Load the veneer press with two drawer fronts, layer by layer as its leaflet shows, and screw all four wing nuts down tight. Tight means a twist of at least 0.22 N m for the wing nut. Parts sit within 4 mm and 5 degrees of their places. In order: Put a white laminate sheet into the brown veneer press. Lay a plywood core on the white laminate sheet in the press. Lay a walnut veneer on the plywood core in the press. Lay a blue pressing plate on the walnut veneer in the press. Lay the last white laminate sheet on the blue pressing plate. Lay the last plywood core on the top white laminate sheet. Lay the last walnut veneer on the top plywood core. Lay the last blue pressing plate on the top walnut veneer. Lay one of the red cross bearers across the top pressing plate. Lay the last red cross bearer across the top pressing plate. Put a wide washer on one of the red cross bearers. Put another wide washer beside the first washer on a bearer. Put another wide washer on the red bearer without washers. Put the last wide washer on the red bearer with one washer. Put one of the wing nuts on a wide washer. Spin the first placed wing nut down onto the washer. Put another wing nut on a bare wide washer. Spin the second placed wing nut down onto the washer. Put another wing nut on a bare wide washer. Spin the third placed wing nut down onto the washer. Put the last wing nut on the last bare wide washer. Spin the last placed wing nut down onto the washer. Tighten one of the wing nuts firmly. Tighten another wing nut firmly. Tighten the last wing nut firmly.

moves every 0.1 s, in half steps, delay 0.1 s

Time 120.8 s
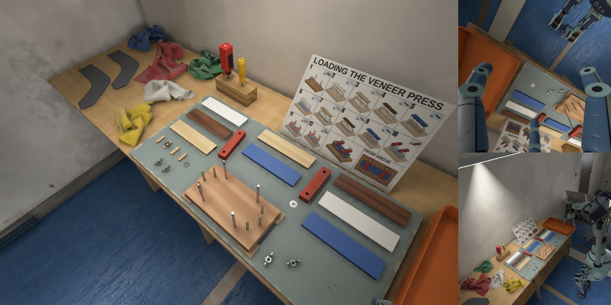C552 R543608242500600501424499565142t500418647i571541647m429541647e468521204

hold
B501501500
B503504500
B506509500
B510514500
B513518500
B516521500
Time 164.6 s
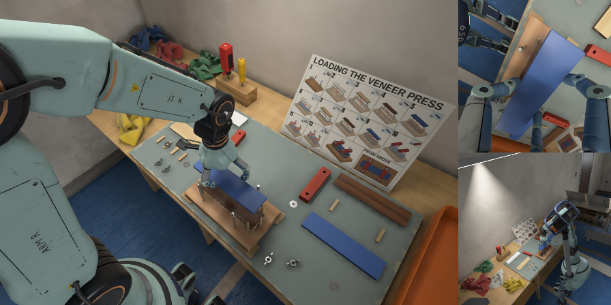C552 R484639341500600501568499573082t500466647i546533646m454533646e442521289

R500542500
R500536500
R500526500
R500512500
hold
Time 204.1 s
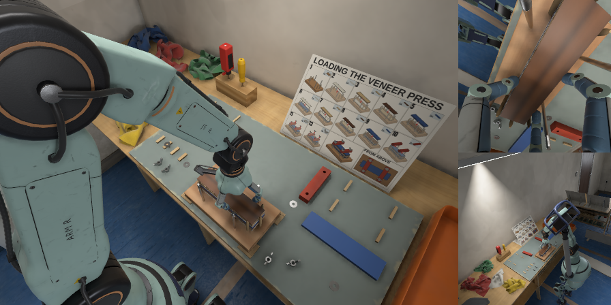C552 R493657334500600501569499572084t500462647i546531646m453531647e454525298

R503474504t500488499i507503500m493502499
R507448505t500485499i506501500m494501500
R505430503t500489499i501498500m499498500
R504424501t500496500i496495500m503496500
R510438498i493494500m506494500
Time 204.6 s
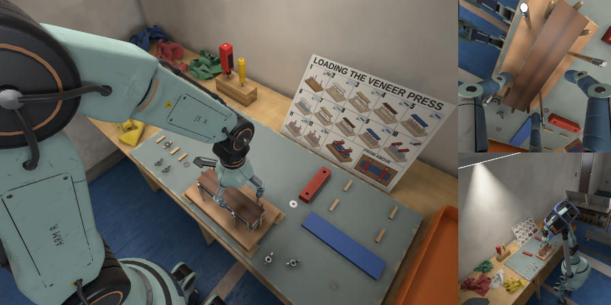C552 R493647335500600501569499572102t500447646i552532646m447533647e448523293

R519458495i495496500m506495500
R539478489
R560490481
R579498474498500500500
R592502469
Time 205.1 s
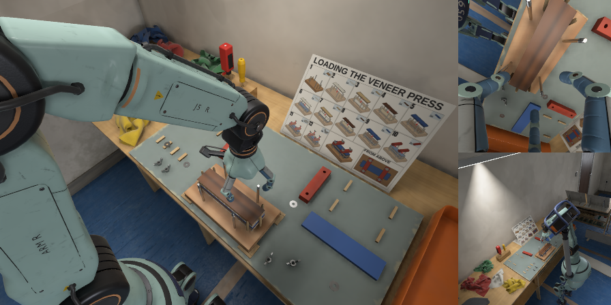C552 R501637333500600501569499572091t500447647i546527646m454527647e447521290

R594508469
R588514472
R585530473
R584548471500498498500
R585558473
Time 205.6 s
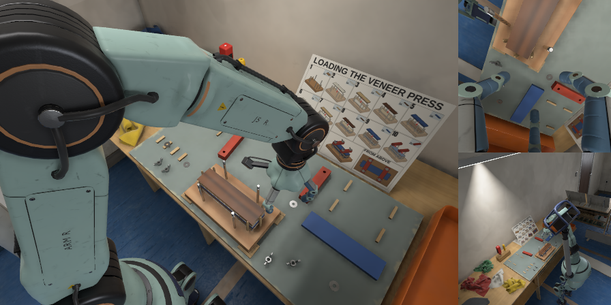C552 R526640325499600501569500572090t500447647i546527646m454527647e462527295

R587564472
R585562473
R584562471
R583560473
R575554477
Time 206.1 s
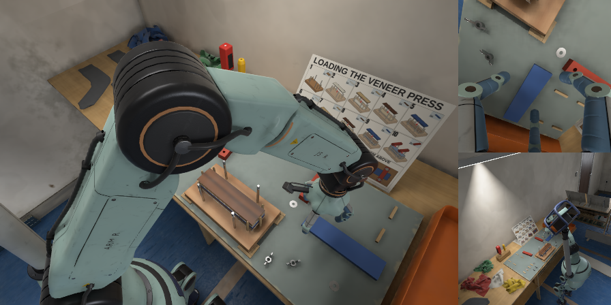C552 R551658316499600501568500573090t500447647i546527646m454527647e487544297

R560544481
R542532486
R521516492
R506504497
R500500500
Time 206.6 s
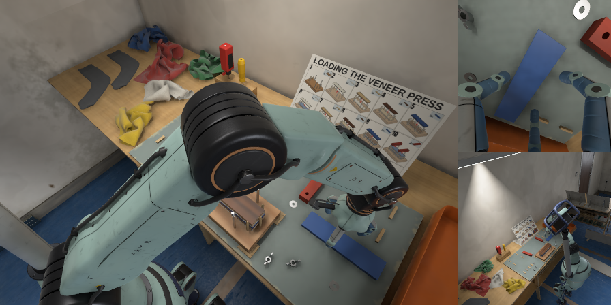C552 R563666312500600501568500573090t500447647i546527646m454527647e495551296

hold
R500500502498500500500
hold
hold
hold
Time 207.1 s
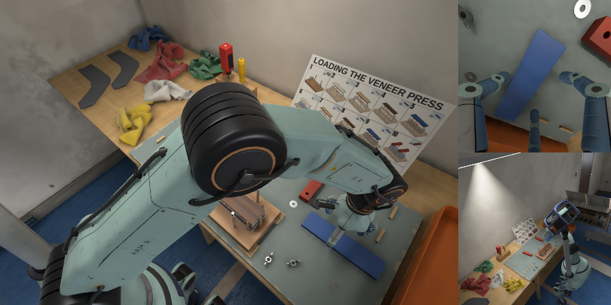C552 R563666312500600500568500573090t500447647i546527646m454527647e495552297

R501520496
R501536494
R501536496
R500526498
hold
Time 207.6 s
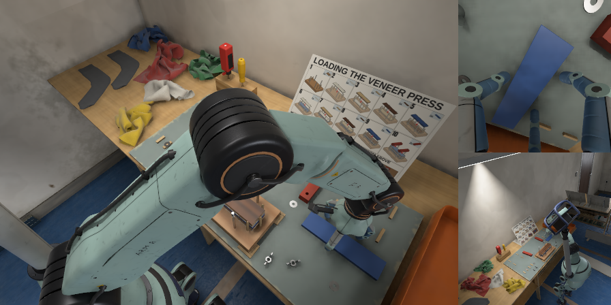C552 R563672311500600500568500573090t500447647i546527646m454527647e498554297

R500504500
hold
hold
Rt500508500
Rt500514500
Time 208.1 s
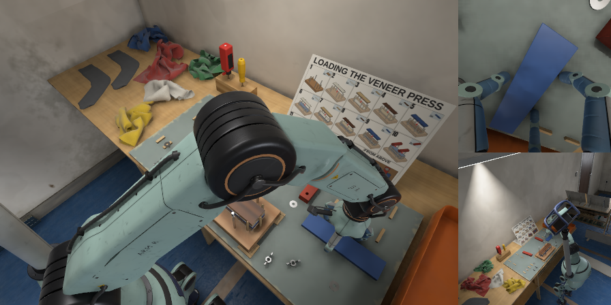C552 R563674311500600500568500573090t500447647i546527646m454527647e498555297

Rt500514500
Rt500513499
Rt500514498
Rt500515498
Rt500515497
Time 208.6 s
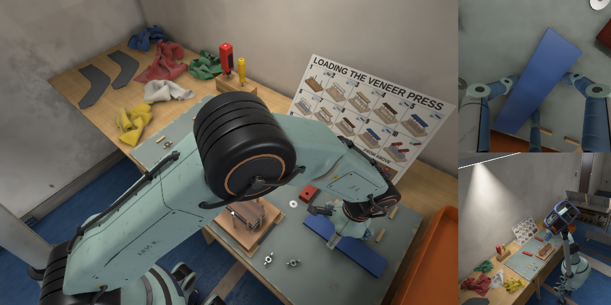C552 R563674311500600500568500573082t500462647i546530646m454529647e498555297

Rt500516496
Rt500517495
Rt500517495
hold
hold
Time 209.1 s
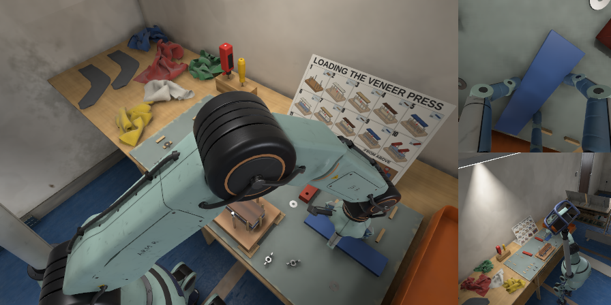C552 R563674311500600500568500573082t500466647i546534646m454533646e498555297

R498484500
R496466501
R485448507
R468438512
R451426519
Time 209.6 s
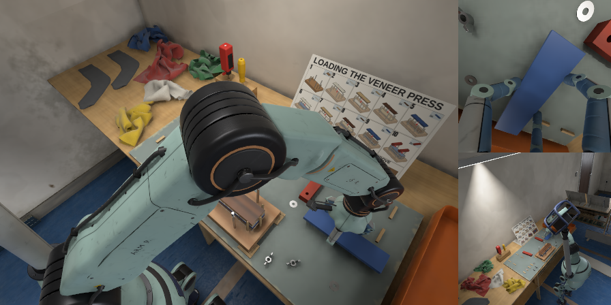C552 R561666312500600500568500573082t500467647i546534646m454533646e495551297

R439424523
R432422526
R432424526
R435426526
R437432523
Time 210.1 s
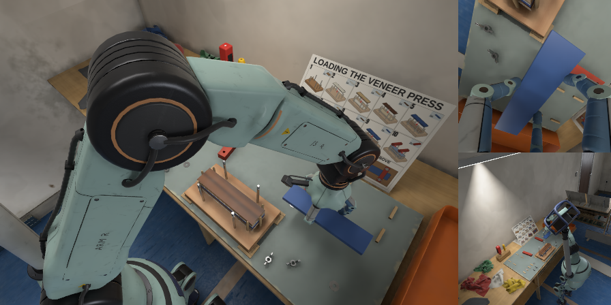C552 R542644319500600500568500573082t500467647i546534646m454533646e473533296

R437452523
R435472526
R424486530
R411494534
R403498538
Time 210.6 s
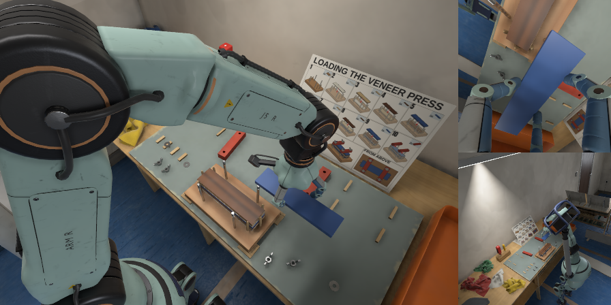C552 R525636326500600500568500573082t500467647i547534646m454533646e461527294

R401500538
R401500538
R399500538
R409502535
R418506531
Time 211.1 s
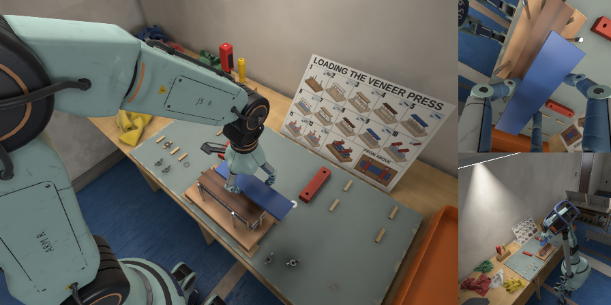C552 R498636336500600500569500573082t500467647i547534646m454533646e447522291

R435508526
R453510519
R473520511
R491532504
R500540500
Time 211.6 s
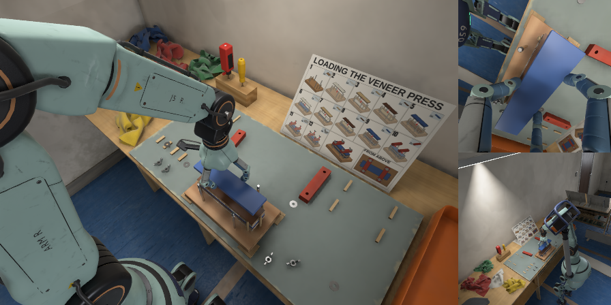C552 R484642341500600500569501573082t500467647i547534646m454533646e444521291

R500542500
R500536500
R500526500
R500512500
hold
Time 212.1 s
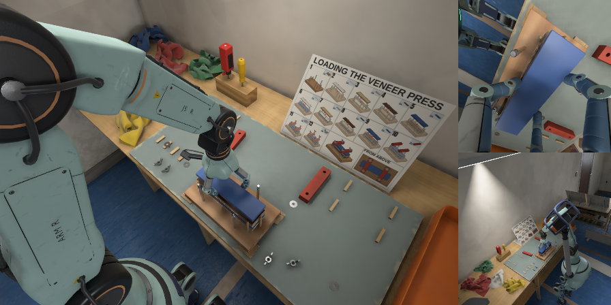C552 R484650341499600500569501573082t500467647i547534646m454533646e448523296

hold
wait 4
R500502498502500498500
R498506498502498498500
R498510498
R500514500
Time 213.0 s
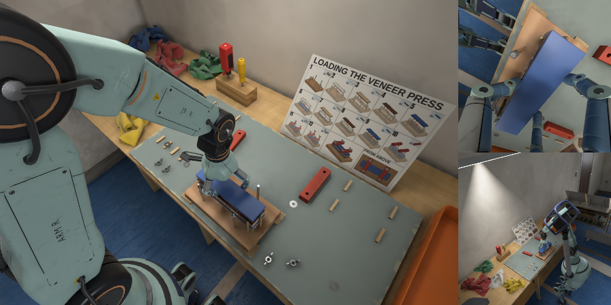C552 R484651341500600501568499573082t500467647i547534646m454533646e448523296

R500514500
R500510500
R500508500
R500508500
hold
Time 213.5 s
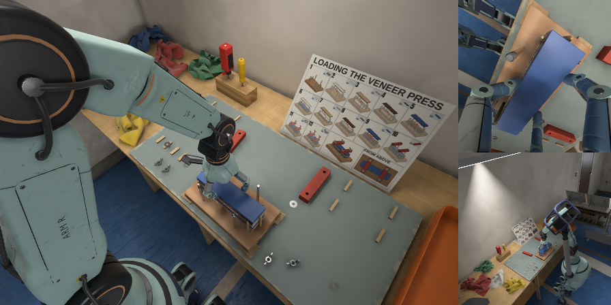C552 R484654341500600501568499573082t500467647i547534646m454533646e450524298

hold
hold
hold
R500500500
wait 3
Rt500499500i500496500m500496500
Rt500501500i500500501m500500501
Rt500498500i502501500m498501500
Rt500498500i504503500m496503500
Rt500487500i508502500m492502500
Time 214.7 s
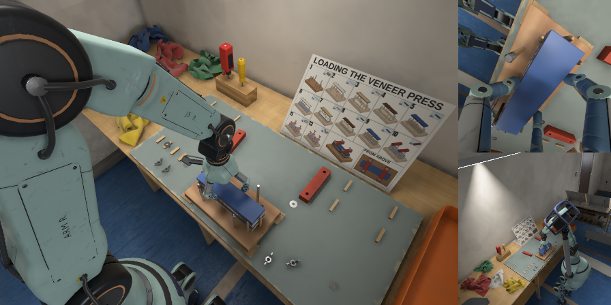C552 R484655341500600501568499573086t500464647i547535646m453534647e450524298

R500498500t500481499i508500500m492500500
R505488505t500486499i503496500m497496500
R508476509i497494500m503494500
R507462507t500499500i494494500m506494500
R505454503i492494500m507495500
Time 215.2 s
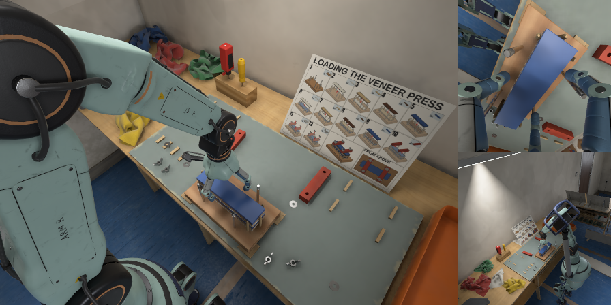C552 R485650342500600501568499573099t500446646i551531646m449530647e448523296

R502450502
R500454500t500501500
R500470500i499499500m501499500
hold
hold
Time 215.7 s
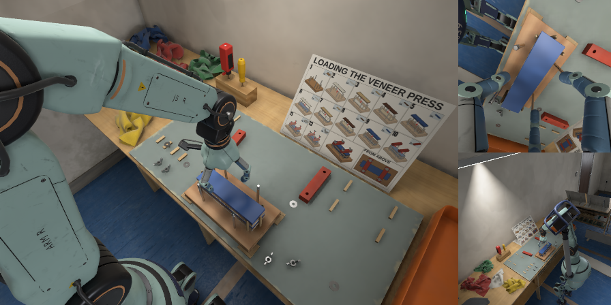C552 R486640342500600501568499573090t500447646i546527646m454527647e444521291

hold
R500488512500506500500t500506500i495497500m505497500
R503478528500516500500t500512500i490494500m510494500
R506484548500532500500t500512500i490494500m510494500
R509494563500548500500t500511500i490494500m510494500
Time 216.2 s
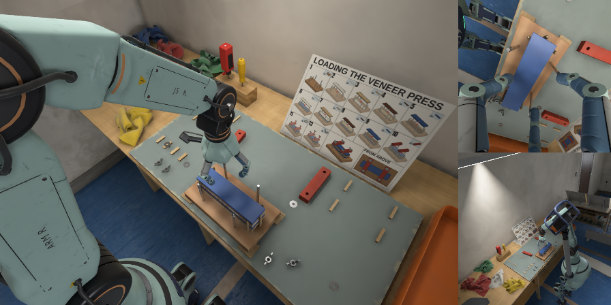C552 R486637346500600501574499567075t500456647i540523646m460523647e444521291

R510498577500562500500t500503500i496498500m504498500
R509502584500570500500t500506498i492495498m508495498
R508510580502566500500t500502500i499499500m502499500
R509520574502560498500t500505499i495497499m505497499
R510538569502558498500t500500501i499499500m501499500
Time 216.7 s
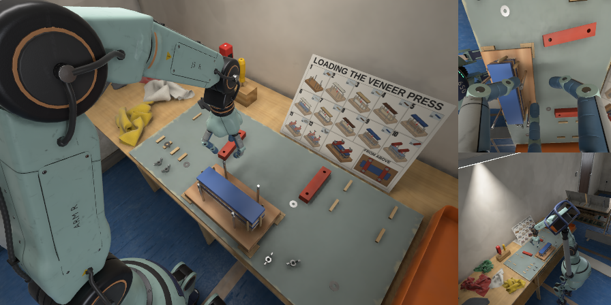C552 R488638367500600500599500516055t500464646i531518646m469518646e450526304

R508556570502558500500t500504500i494496499m506496499
R509566572502560500500t500498501i502501501m498501501
R507570574502562500500
R506568570502558500500i503502501m497502501
R507558562504548497500
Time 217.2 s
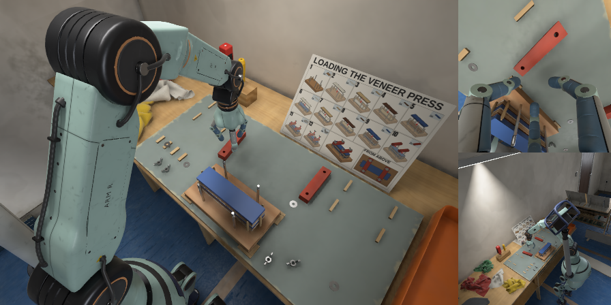C552 R491654386500600499592500461054t500465647i531517646m470517647e458539322

R507546550504532497500
R504536536502518500500
R503520520
hold
hold
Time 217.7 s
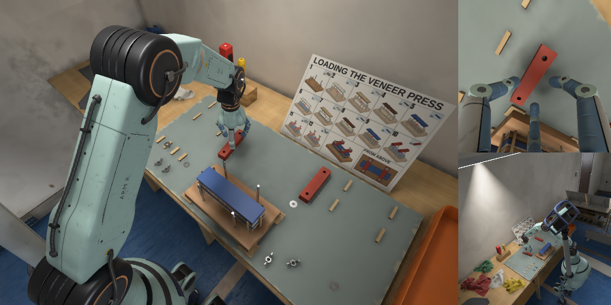C552 R492664396500600500582500443055t500464647i531518646m469518647e461549333

hold
R500500500
hold
hold
R498522500
R496544501500502500500
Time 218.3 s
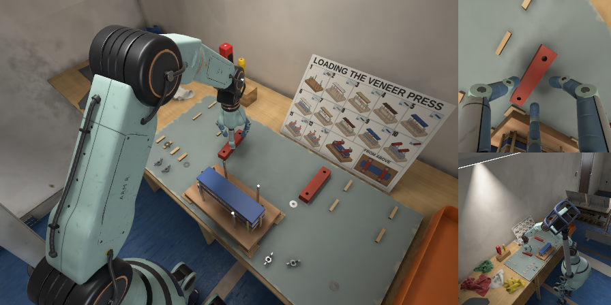C552 R492664396500600500582500443055t500464647i531518646m469518647e461549333

R496544503
R498532502
R500518500
hold
hold
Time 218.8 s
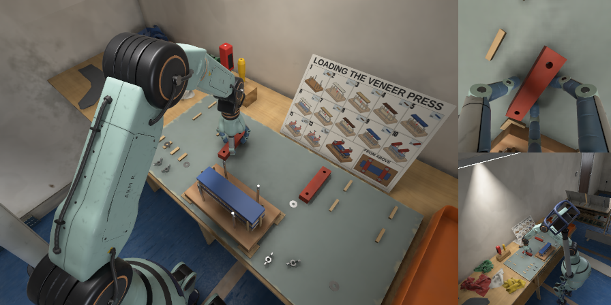C552 R491673396500600500581500442055t500464647i531518646m469518647e463554337

hold
Rt500503501
hold
Rt500503501
Rt500504501
Rt500504501
Rt500505500
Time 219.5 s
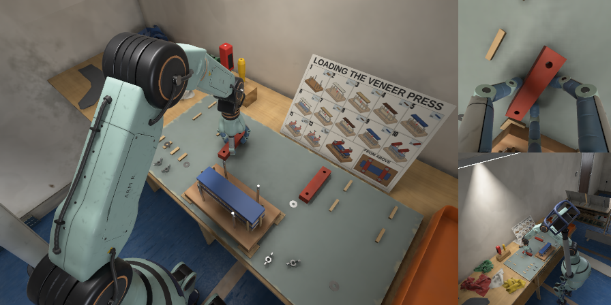C552 R491673396500600500581500442052t500469648i531518646m469518647e463554337

Rt500506500
Rt500507499
Rt500507499
Rt500509498
Rt500509497
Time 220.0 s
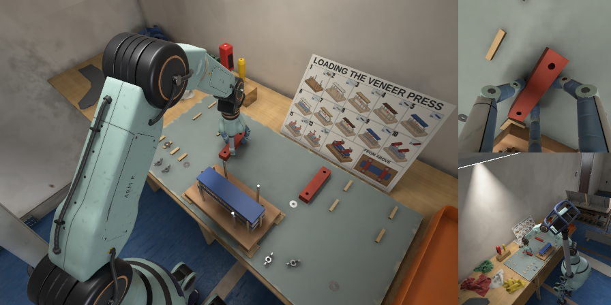C552 R491673396500600500581500442049t500474649i531519647m469519647e463554337

Rt500510496
R500498498t500511496
R500484498t500510496
R500466498
R498448488
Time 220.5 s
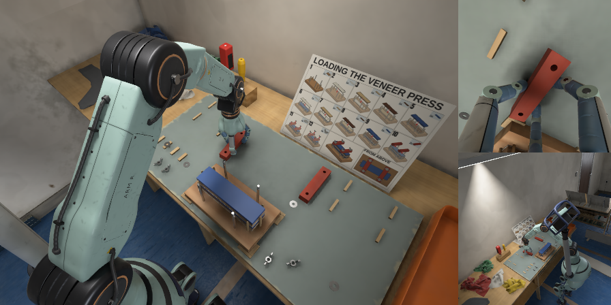C552 R491670396500600500581500442049t500478647i531522647m469522647e463553336

R495434474500502500500
R491420461
R490412453500504500500
R489410449498504500500
R489416449498504500500
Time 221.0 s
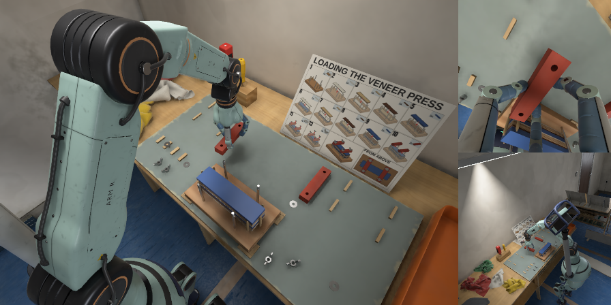C552 R489650387501600501580500440049t500478647i531522647m469522647e458540324

R490428453498504500500
R490446455498504500500
R489468447498506500500
R486484433498506500500
R483494418498506500500
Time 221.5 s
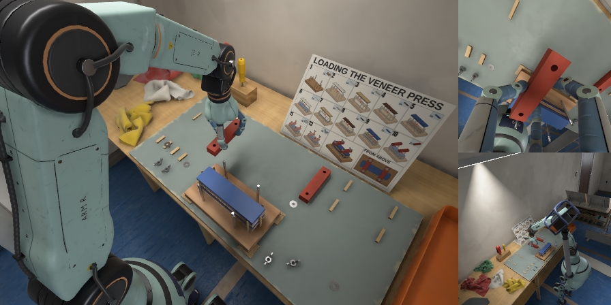C552 R486636373501600500577499437049t500478647i531522647m469522647e451529309

R479498406500508500500
R479504404500508500500
R481508414498508500500
R486510431
R489510451498502500500
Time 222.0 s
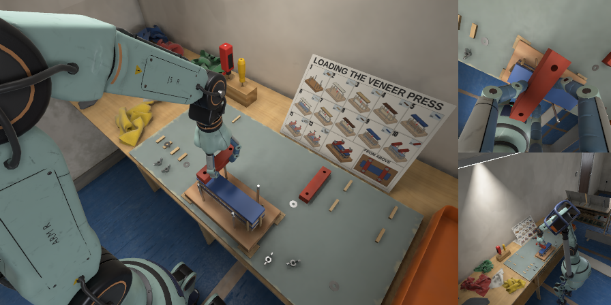C552 R481637350501600500573499432049t500478647i531522647m469522647e444521293

R493508473
hold
hold
hold
hold
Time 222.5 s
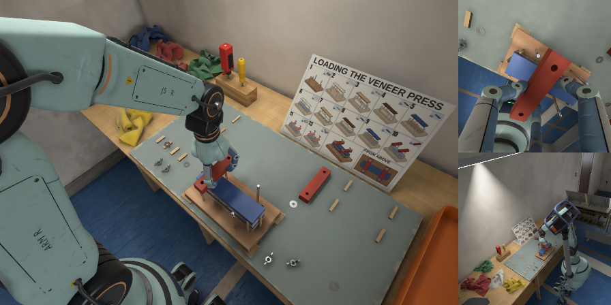C552 R480638345501600500573499431049t500478647i531522647m469522647e442520289

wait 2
R486502513495500495500
R474504525492500491500
R478508522493500493500
R488512510
R496510501
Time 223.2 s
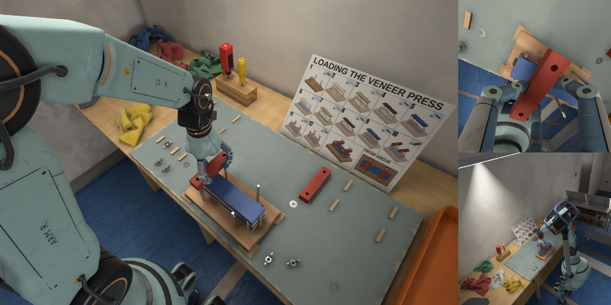C552 R476639348505600495572493431049t500478647i531522647m469522647e442521292

R500506498
R500504500
R500504502
hold
R500502500
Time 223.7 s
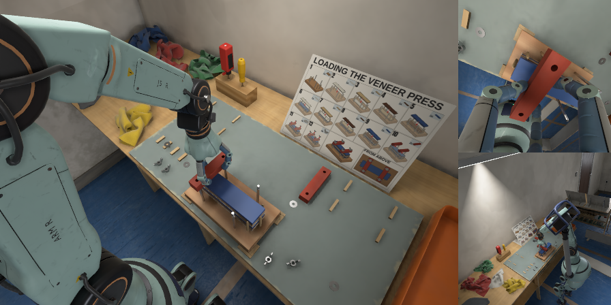C552 R476641348505600495572493431049t500478647i531522647m469522647e443521293

hold
hold
R500506500
R500514500
R500522500
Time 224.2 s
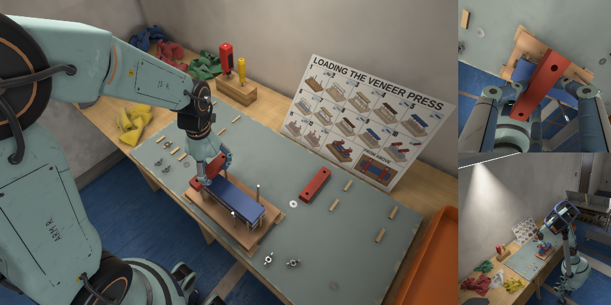C552 R476642349505600495572493431049t500478647i531522647m469522647e443522294

R500528500
R500530500
R500528498
R500520498
R500512500
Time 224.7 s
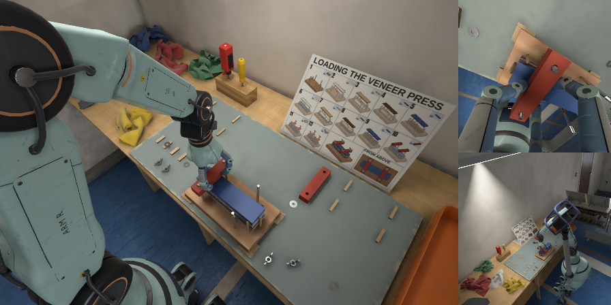C552 R476649348505600495572493431049t500478647i531522647m469522647e446523299

hold
hold
hold
Rt500503500i500497500m500497500
Rt500501500i500499500m500499500
Rt500499500i501501500m499501500
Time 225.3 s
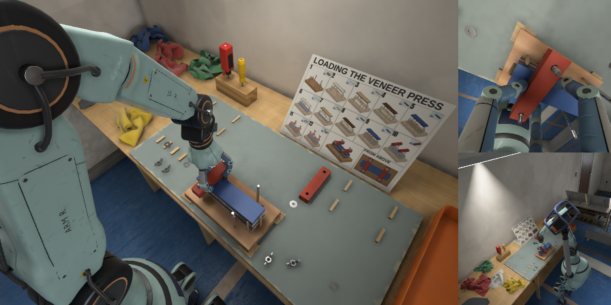C552 R476651348505600495572493431050t500478648i531522647m469522647e446524300

R500498500t500497499i503502500m497502500
R502474500t500495499i505502500m495502500
R506450499t500486499i507501500m493501500
R516442497t500489500i503498500m497498500
R530448499i499496500m502496500
R557466502i495495500m506494500
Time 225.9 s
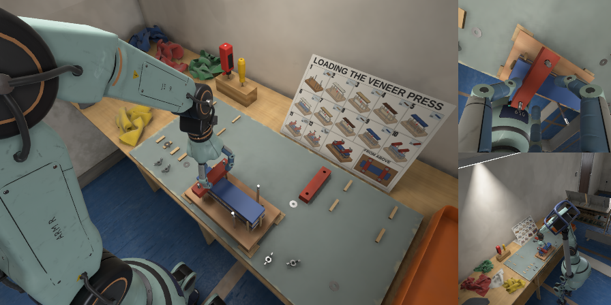C552 R477642348505600495572493431065t500465647i537524647m463524647e443522294

R582478504500500502500i495496500
R600490503i496497500
R610500503502502502500
R612504502502502502500
R610508503
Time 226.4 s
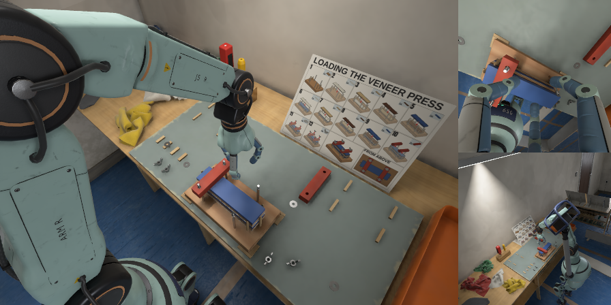C552 R503636349503600497572496431056t500464647i531518647m469518647e453526299

R602520502502500500500
R594534504
R592548504502500500500
R592558504502500500500
R594564504502500502500
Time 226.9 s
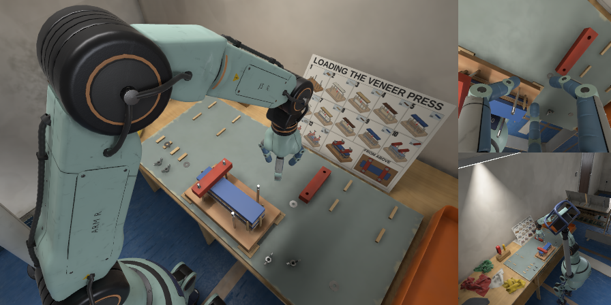C552 R530645349501600498572498431056t500464647i531518647m469518647e472537308

R592564502
R587562501502500500500
R582556502504500499500
R563544503
R547534502
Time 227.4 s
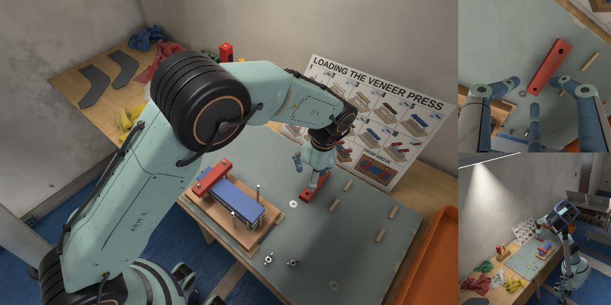C552 R551659350499600500572500431056t500464647i531518647m469518647e487552312

R525518504
hold
R500502500
hold
hold
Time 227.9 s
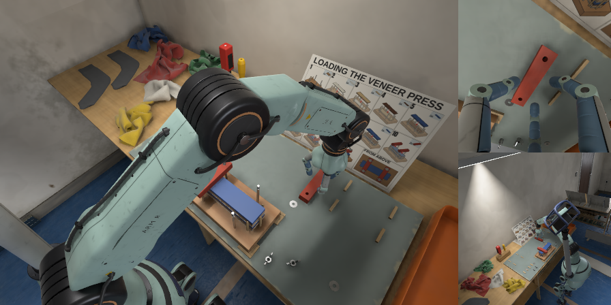C552 R558664350500600500572500431056t500464647i531518647m469518647e492557313

hold
hold
R500522500
R500544500500498500500
R500546500
R500534500
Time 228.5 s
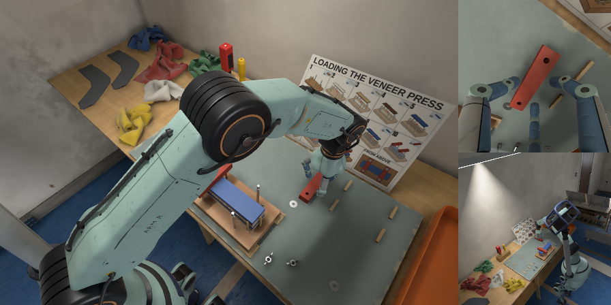C552 R558668350500600500572500431056t500464647i531518647m469518647e493560314

R500516500
R500504500
hold
hold
Rt500503502
hold
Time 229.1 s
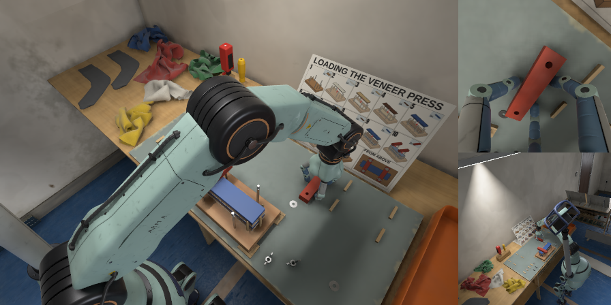C552 R558673350500600500573500431055t500464647i531518647m469518647e495562315

Rt500503501
Rt500506500
Rt500506500
Rt500506500
Rt500507499
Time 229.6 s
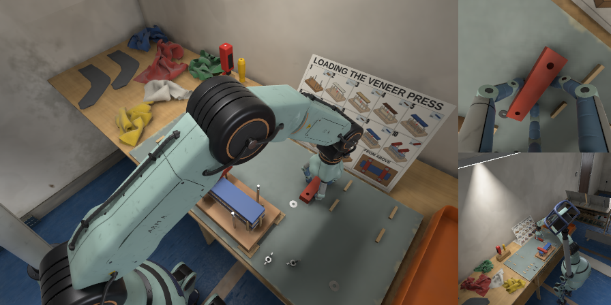C552 R558673350500600500573500431051t500471649i531518647m469518647e495562315

Rt500508498
hold
Rm500498499
Rt500504499i500497499
hold
